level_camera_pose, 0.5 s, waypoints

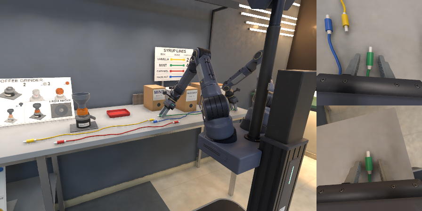R 659 397 1417, 44 88 15, 32 0 -95, 39. L 37 397 1199, -55 82 -16, -28 0 96, 41. Base. Camera 1293, 1 26 96, 100 -3 0
R665599604544588515532500405039 L509599550445582484472500596041 B500500500

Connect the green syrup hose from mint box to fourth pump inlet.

R665599604544588515532500405001 L509599550445582484472500596001
